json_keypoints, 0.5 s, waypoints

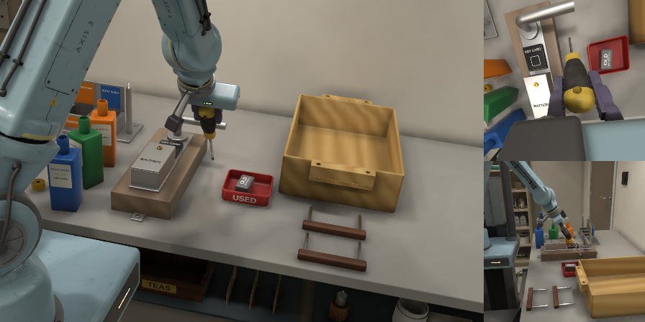R 203 492 176, -1 49 -87, 100 2 0, 31. Camera 439 -476 632, -13 86 -49, 98 19 9
{"arm": {"points": [204.2, 433.5, 280.3, 177.7, 491.6, 175.5, 228.5, 492.4, 175.5]}}

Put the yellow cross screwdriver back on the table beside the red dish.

{"arm": {"points": [209.1, 456.7, 261.2, 184.3, 491.0, 146.7, 229.3, 493.2, 146.5]}}
